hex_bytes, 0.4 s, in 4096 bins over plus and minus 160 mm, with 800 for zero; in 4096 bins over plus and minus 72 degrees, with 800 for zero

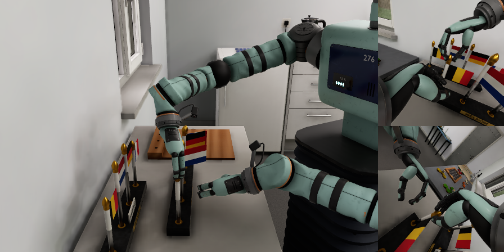R -35 423 713, 0 100 0, 16 0 -99, 12, tips 13 27 104, 20 51 105, 5 52 104. L 38 472 721, -50 53 68, 80 0 60, 13, tips 13 -27 104, 18 -52 105, 4 -52 105. Base. Camera 589, 0 38 92, 100 1 0

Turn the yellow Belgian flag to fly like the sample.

7FC8377E8888819842FFF8018138007F27E17FC8017E67FB800800800800800800D6C800800800800800800800800800800800800
